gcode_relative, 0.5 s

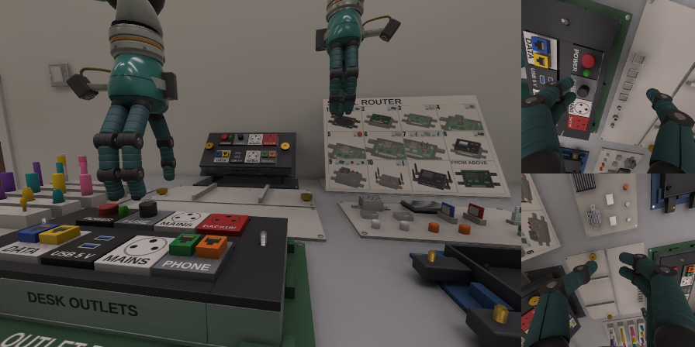R 592 -89 192, -4 0 -100, -98 18 4, 30, tips 0 -24 146, 12 23 147, -12 23 147. L 449 188 84, -2 -2 -100, 99 15 -2, 104, tips 0 65 146, 12 -56 147, -12 -55 147. Base. Camera 184 10 134, 98 11 -16, 11 -99 0

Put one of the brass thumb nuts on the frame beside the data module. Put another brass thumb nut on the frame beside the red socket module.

T1 G91 G1 X53.1 Y42.6 Z-84.7 A0.5 B0.3 C24.1 S30.8
T2 G91 G1 X62.4 Y33.3 Z0.3 A-0.2 B0.5 C8.4 S66.3
T2 M100 (thumb) 0.0 -11.7 0.2
T2 M100 (index) 0.0 17.0 -0.1
T2 M100 (middle) 0.0 17.0 -0.2
